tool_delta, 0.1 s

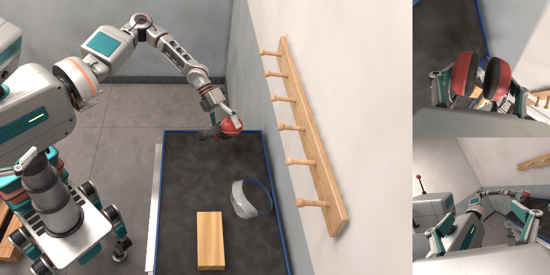R -435 571 513, 35 7 93, 89 30 -35, 144. L 132 997 934, 51 57 -65, 45 -82 -36, 125. Camera 1133, 3 74 67, 100 -4 0

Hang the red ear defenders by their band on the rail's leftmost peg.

R500500500500500500501 L479498461486500476490
